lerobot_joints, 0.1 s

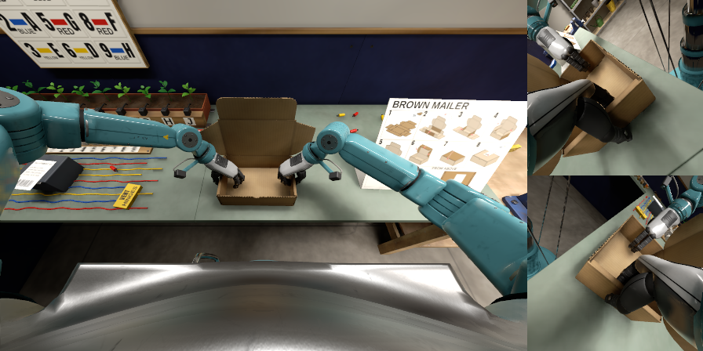R joints 46 33 -60 97 70 -71 -38, 404 -97 37, 0 -13 -99, 4 99 -13, 3, tips 15 37 122, 18 55 122, 4 56 123. L joints 88 34 -123 92 -67 33 126, 410 132 23, 2 14 -99, 6 99 14, 49, tips 15 -14 126, 21 -77 127, 4 -79 126. Torso joints 472. Base. Head 0 57. Camera 94 1 566, 54 0 -84, 0 -100 0
{"right_j1.pos": 45.6, "right_j2.pos": 32.6, "right_j3.pos": -60.0, "right_j4.pos": 96.7, "right_j5.pos": 70.1, "right_j6.pos": -70.8, "right_j7.pos": -37.7, "right_grip.pos": 4, "right_thumb_x.pos": 15.2, "right_thumb_y.pos": 36.9, "right_thumb_z.pos": 122.3, "right_index_x.pos": 18.1, "right_index_y.pos": 54.7, "right_index_z.pos": 122.4, "right_middle_x.pos": 4.1, "right_middle_y.pos": 55.9, "right_middle_z.pos": 122.7, "left_j1.pos": 88.3, "left_j2.pos": 34.4, "left_j3.pos": -122.9, "left_j4.pos": 92.3, "left_j5.pos": -66.8, "left_j6.pos": 33.5, "left_j7.pos": 125.8, "left_grip.pos": 51, "left_thumb_x.pos": 14.9, "left_thumb_y.pos": -14.2, "left_thumb_z.pos": 126.2, "left_index_x.pos": 21.1, "left_index_y.pos": -76.5, "left_index_z.pos": 126.7, "left_middle_x.pos": 4.3, "left_middle_y.pos": -79.5, "left_middle_z.pos": 126.4, "t1.pos": 472.2, "forward.pos": 0.0, "left.pos": 0.0, "turn_left.pos": 0.0, "pan.pos": 0.1, "tilt.pos": 57.2}

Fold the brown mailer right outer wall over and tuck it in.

{"right_j1.pos": 44.9, "right_j2.pos": 32.7, "right_j3.pos": -59.8, "right_j4.pos": 95.6, "right_j5.pos": 70.6, "right_j6.pos": -69.9, "right_j7.pos": -38.7, "right_grip.pos": 0, "right_thumb_x.pos": 20.5, "right_thumb_y.pos": 67.9, "right_thumb_z.pos": 106.3, "right_index_x.pos": 20.2, "right_index_y.pos": 35.7, "right_index_z.pos": 112.7, "right_middle_x.pos": 4.6, "right_middle_y.pos": 47.1, "right_middle_z.pos": 118.8, "left_j1.pos": 91.4, "left_j2.pos": 35.1, "left_j3.pos": -123.0, "left_j4.pos": 94.9, "left_j5.pos": -66.7, "left_j6.pos": 34.9, "left_j7.pos": 127.9, "left_grip.pos": 95, "left_thumb_x.pos": 14.9, "left_thumb_y.pos": 5.2, "left_thumb_z.pos": 124.0, "left_index_x.pos": 21.1, "left_index_y.pos": -104.5, "left_index_z.pos": 123.7, "left_middle_x.pos": 4.3, "left_middle_y.pos": -101.5, "left_middle_z.pos": 124.4, "t1.pos": 471.9, "forward.pos": 0.1, "left.pos": 0.0, "turn_left.pos": 0.0, "pan.pos": 0.1, "tilt.pos": 57.2}
